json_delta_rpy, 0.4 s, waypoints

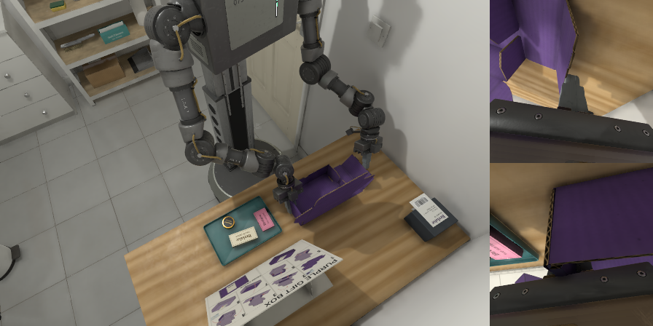R 514 -147 762, 47 -13 -87, 14 99 -7, 13. L 574 207 809, 42 -26 -87, 16 97 -21, 0. Base. Camera 778 -504 1851, -44 27 -86, 61 79 -6

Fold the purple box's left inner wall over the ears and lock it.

{"right": {"position": {"x": -1.4, "y": 0.4, "z": -7.1}, "rotation": {"roll": -0.9, "pitch": -0.8, "yaw": 0.0}, "grip": 0.10}, "left": {"position": {"x": -4.1, "y": -24.3, "z": -47.2}, "rotation": {"roll": -9.7, "pitch": 0.7, "yaw": 0.2}}}
